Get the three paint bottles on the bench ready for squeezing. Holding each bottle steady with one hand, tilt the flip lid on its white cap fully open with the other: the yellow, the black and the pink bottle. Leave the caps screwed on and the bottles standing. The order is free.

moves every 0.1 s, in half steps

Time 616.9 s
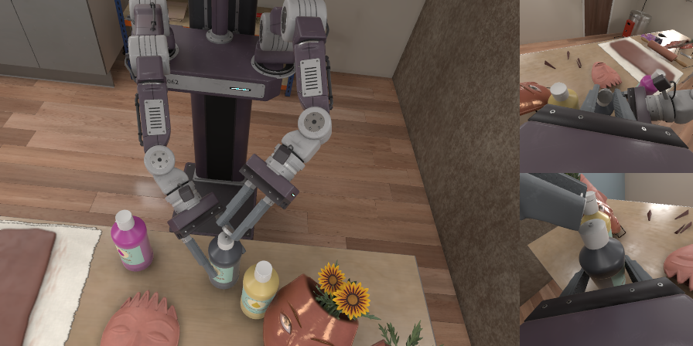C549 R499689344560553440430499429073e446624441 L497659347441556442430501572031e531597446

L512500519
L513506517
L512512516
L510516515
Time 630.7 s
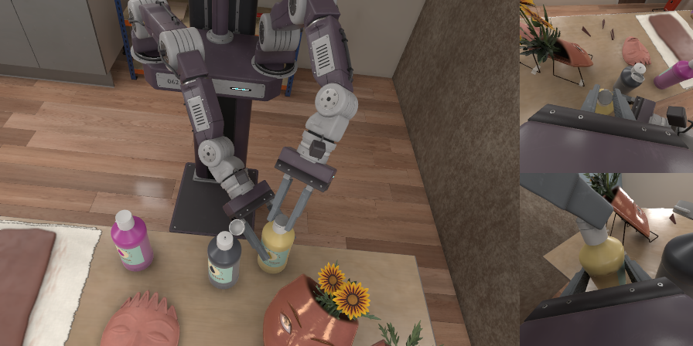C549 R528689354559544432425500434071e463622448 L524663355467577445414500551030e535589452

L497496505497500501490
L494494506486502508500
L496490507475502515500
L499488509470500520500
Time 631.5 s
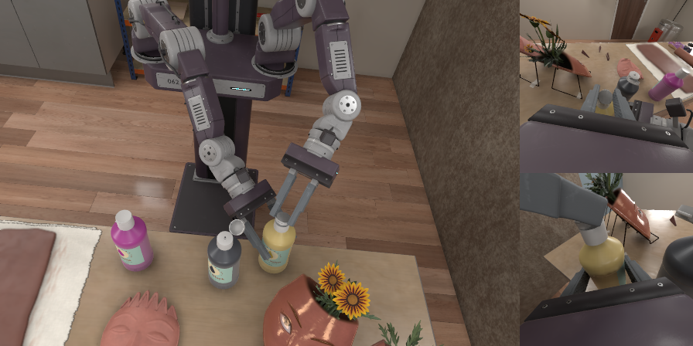C549 R528688354559543432425499434071e463622448 L525660356458555428414501551030e538587456

L503486518
L508488523
L509494524
L510500522
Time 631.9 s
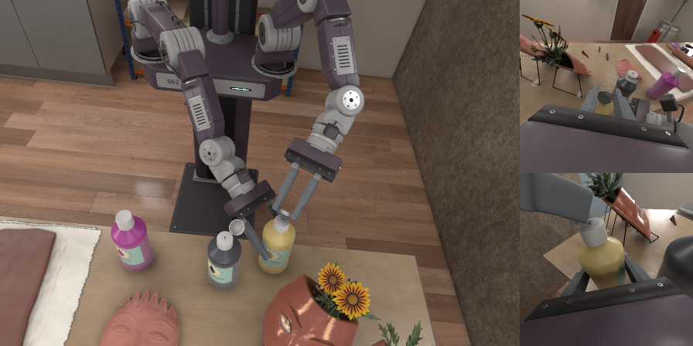C549 R528688355559544432425499434071e464622448 L526659359457555428414500552031e539585458

L509504521
L507510520
L506514517
L505520515
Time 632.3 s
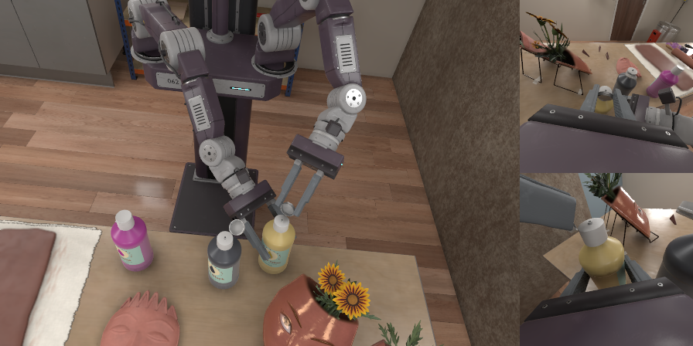C549 R528689355559544432425499434071e464622448 L528660362457554428414500552032e540584459

L504522509
R496494502 L501524505
L498520503503500499522
L496512502
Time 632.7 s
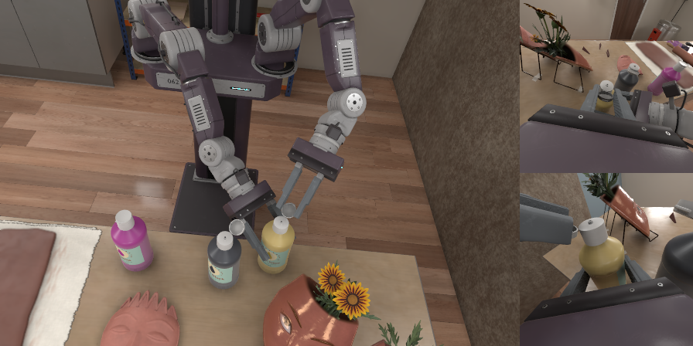C549 R528689354559545432424500435071e463622447 L528663362457555428414500552031e541585459

hold
L496504500501500498500
hold
hold
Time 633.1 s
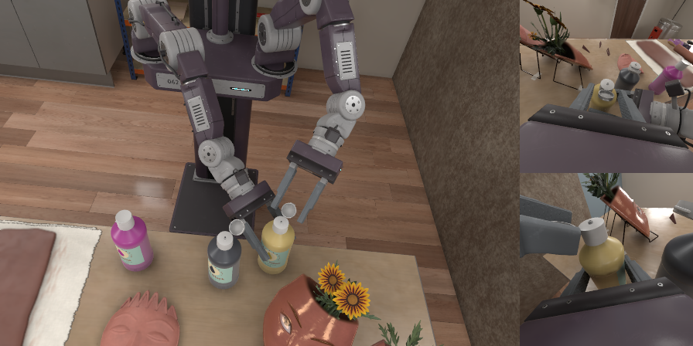C549 R528689354559544432425500434071e463622448 L528664362457556429414500552054e541586458

hold
hold
R498496503498500499527 L492502493506500497500
L485508482513500494500
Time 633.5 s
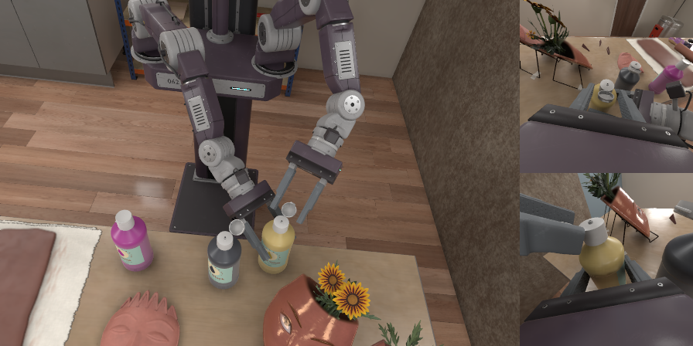C549 R528688354559543432425500434082e463622448 L527665361458559431415500552054e540586458

L482510476515500490500
R493500508 L484508477515500490500
R482488519 L486506480514500492500
R471472534 L488504484511498493460
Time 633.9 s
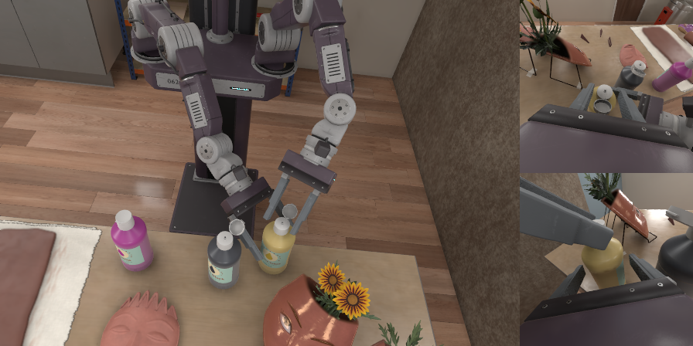C549 R526686356559543432425500434098e463619448 L524667356462568438415499552054e537589453

R463464543 L493502492505498496460
R462464545 L496498500501500498460
R460464544 L497498505500500500466
R465468540
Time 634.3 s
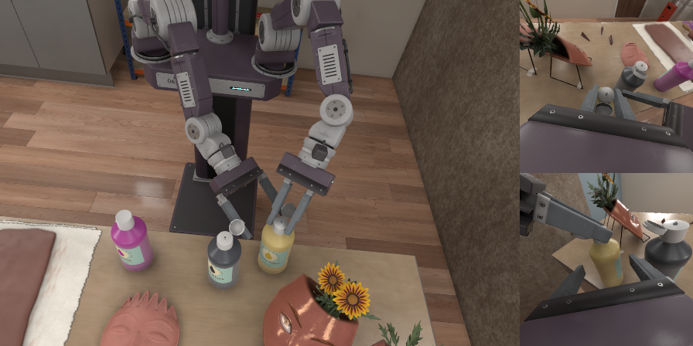C549 R519679365559543432424500435098e459606452 L524667355463569438414500551033e536590452

R478480526
R491492511
hold
hold
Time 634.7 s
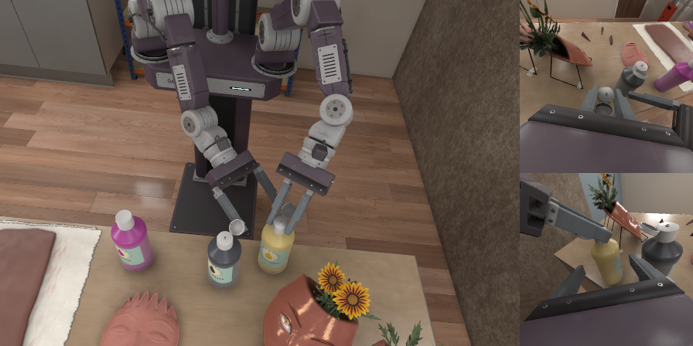C549 R517677367559543432425500434098e458602454 L524667355463569438414500551033e536590452

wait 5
R497498501
hold
hold
hold
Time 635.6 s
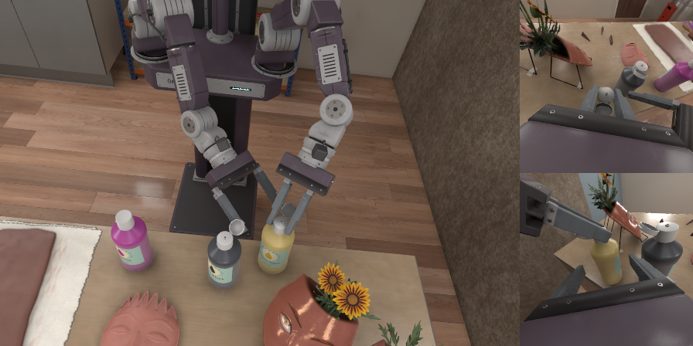C549 R517678367559543432425500434098e458602453 L524667355463569438414500551033e536590452

R491482511 L496490500
R484462519 L491484492500498500500
R477446524 L482482476498490499500
R472436528 L473482459498484499500
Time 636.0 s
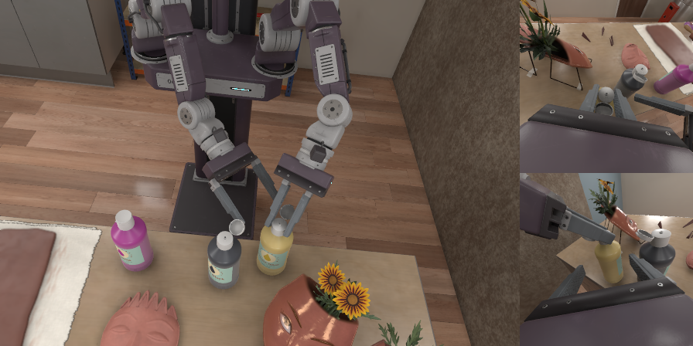C549 R514671370559543432424500434098e455596457 L523666352465570438413500549033e535590452

R464430530502498501500 L470484452498482499500
R455430525 L473486447497482501500
R436444511503494502500 L477490445497482501500
R411464497504490505500 L479492444497482501500
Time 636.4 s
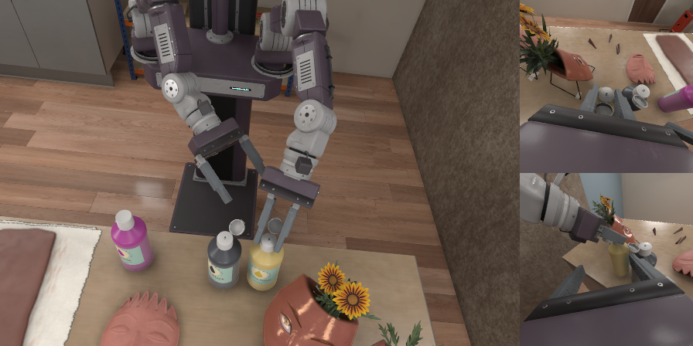C549 R505658374560545434426500433098e448585464 L517665341473570435408500538033e530596446

R397482486506486506500 L484492449496482500500
R393492482506486506500 L486494457496484500500
R393494482505486507500 L491500472
R394492483505486507500 L496506486498496499500
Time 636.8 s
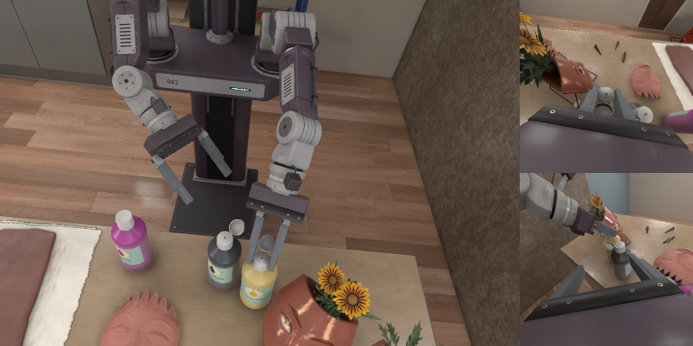C549 R484656370564549441433499426098e435584462 L514666332480570432404500529033e526604442

R396492484505486507500 L499502497
R394494483505486507500 L499498502500498500521
R394494483505486507500
R395494481506488506500
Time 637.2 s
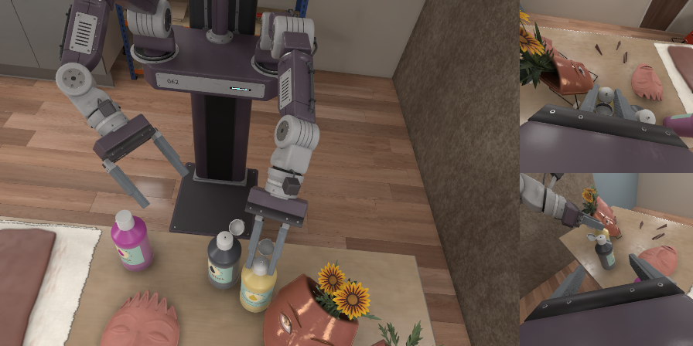C549 R462654366567555450441499419098e424589458 L514667331481570431404500527038e526605441

R396494479506488506500
R398498480505488507500
R404514481503488506500 L501502503
R417536484503490506500
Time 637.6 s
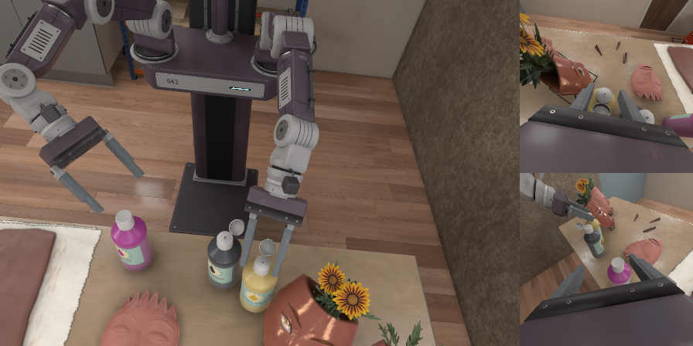C549 R441655362569560459449500414098e412601450 L514667331481570431404500527054e526605441

R448566490502494504500
R479588497
R497592501
R501580503497500501500
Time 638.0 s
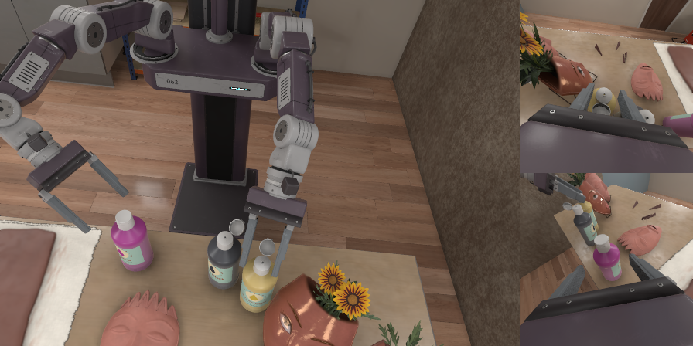C549 R433672361569561462451501413098e408615446 L514667331481570431404500527054e526605441

R501546503
R501514503
R501500503
hold
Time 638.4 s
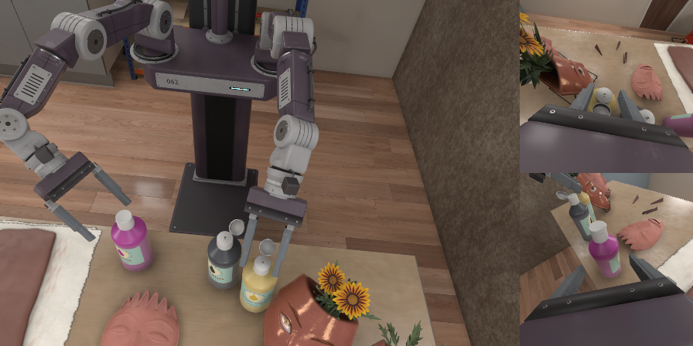C549 R433678361569561462452500412098e407618445 L514667331481570431404500527054e526605441

hold
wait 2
R503498502 L502498504
hold
L503498502
